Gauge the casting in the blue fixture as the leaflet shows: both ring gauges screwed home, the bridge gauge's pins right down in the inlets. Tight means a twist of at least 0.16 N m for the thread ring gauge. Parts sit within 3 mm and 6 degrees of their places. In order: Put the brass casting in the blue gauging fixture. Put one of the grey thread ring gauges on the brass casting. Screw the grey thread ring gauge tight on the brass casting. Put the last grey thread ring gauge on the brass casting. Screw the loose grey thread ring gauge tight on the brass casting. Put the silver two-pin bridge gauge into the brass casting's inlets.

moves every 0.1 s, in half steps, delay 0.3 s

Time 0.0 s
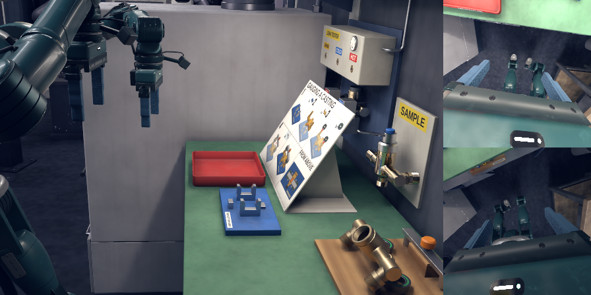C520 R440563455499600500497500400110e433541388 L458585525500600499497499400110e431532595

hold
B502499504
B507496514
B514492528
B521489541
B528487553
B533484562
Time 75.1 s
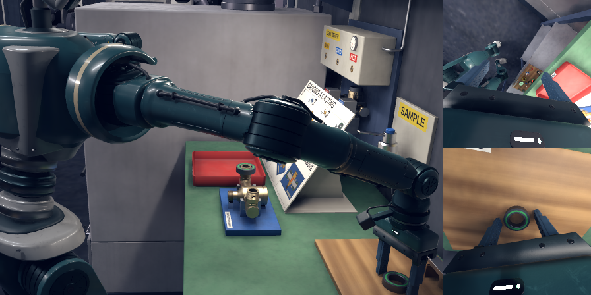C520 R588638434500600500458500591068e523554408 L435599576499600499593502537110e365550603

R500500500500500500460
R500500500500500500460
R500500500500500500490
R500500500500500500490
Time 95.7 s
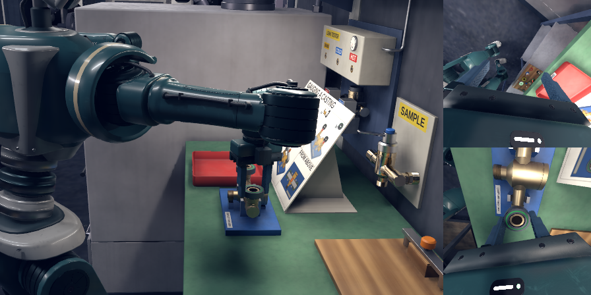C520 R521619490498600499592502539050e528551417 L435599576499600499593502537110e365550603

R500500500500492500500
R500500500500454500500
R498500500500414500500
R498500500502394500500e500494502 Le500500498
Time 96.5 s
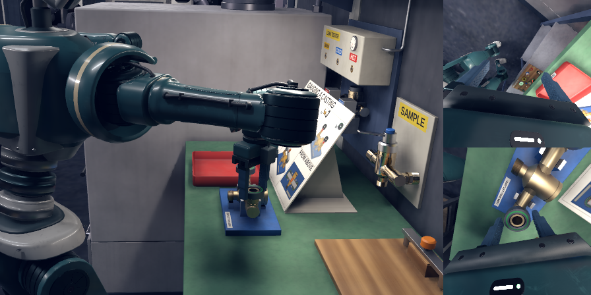C520 R521620490498600498567503574061e528551417 L435599576499600499593502537110e365550603

R500500500502388500500
R500500500502388500500e500494502 Le500500498
R500500500500388500500
R500498500502388500500
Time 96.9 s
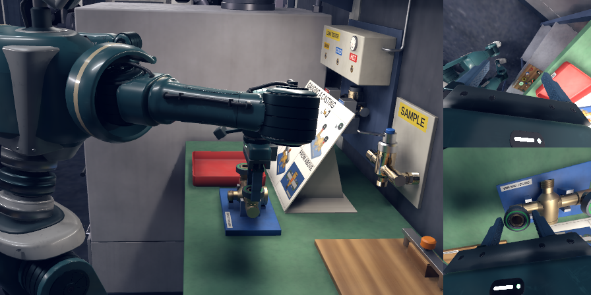C520 R521620491497600499482501598061e528551417 L435599576499600499593502537110e365550603

R500500500502390502500
R500500500502390502500
R500500500502390500500
R500500500502390500500e498494498
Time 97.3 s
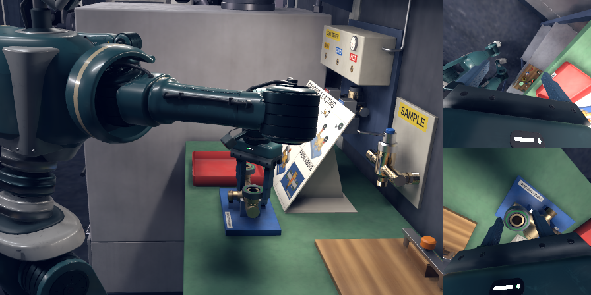C520 R521620491498600499415499553061e528550417 L435599576499600499593502537110e365550603

R500500500502388500500
R500500500502390500500
R500500500500392502500
R500500500500390502500
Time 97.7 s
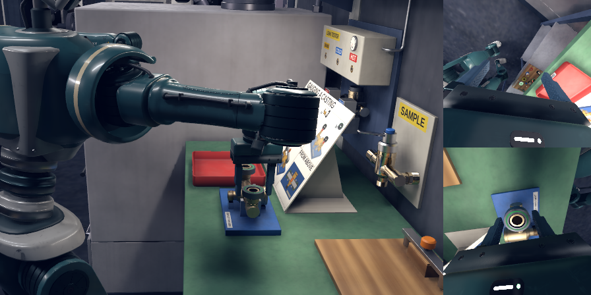C520 R521620490498600499404498474061e528551417 L435599576499600499593502537110e365550603

R500500500502390500500
R500500500502390500500e498496498
R500500500502390502500
R500500500502390502500
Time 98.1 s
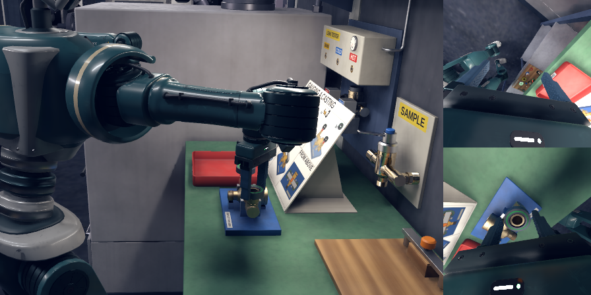C520 R521620491498600498454497411061e528551418 L435599576499600499593502537110e365550603

R500500500502390500500
R500500500502390500500
R500500500500388500500e501496504
R500500500500388500500
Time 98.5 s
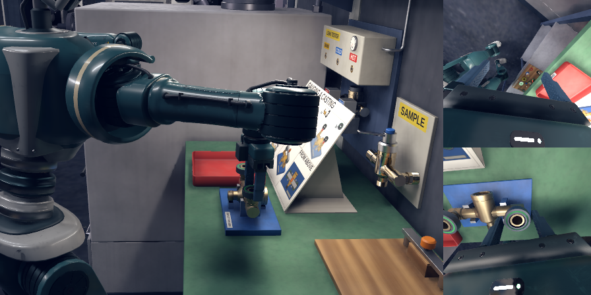C520 R521620491497600499524499403061e528551417 L435599576499600499593502537110e365550603

R500500500502398500500
R500502500502434502500
R500500500500476500500
hold
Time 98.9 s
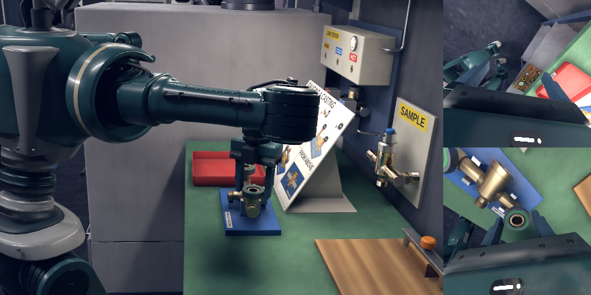C520 R521619491498600499592501460061e528550418 L435599576499600499593502537110e365550603

R500500500500502500460
R500500500500502500460
R500500500500500500460
R500500500500500500490
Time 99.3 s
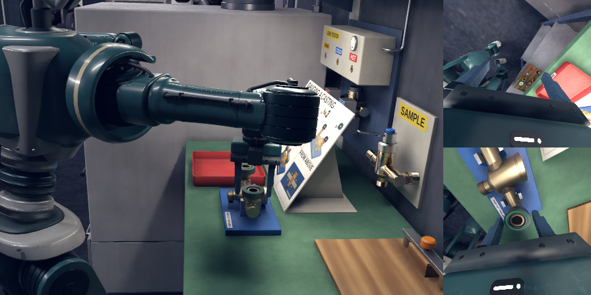C520 R521620491498600499599502489061e528551417 L435599576499600499593502537110e365550603

R500500500500508500490
R500500500500546500490
R500500500498586500500e500494502
R500500500498606500500
